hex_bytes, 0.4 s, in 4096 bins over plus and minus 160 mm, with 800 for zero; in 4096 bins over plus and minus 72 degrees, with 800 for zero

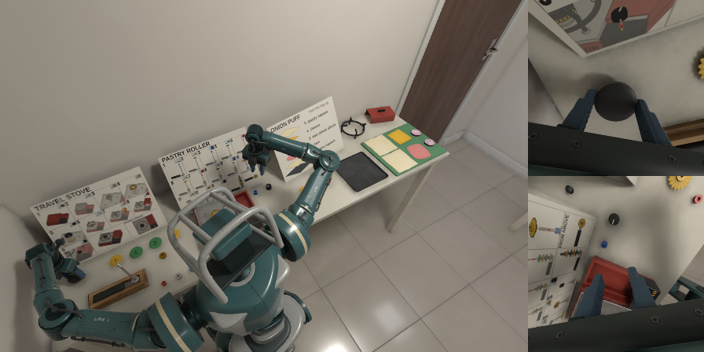R -70 899 795, 0 100 0, 89 0 -45, 35. L -815 1064 409, -1 100 1, 100 1 -4, 57. Base. Camera 1101, -4 76 65, 100 5 0

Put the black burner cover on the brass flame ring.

800800800800800800AEC9A5B6B4EA800800800935800800800
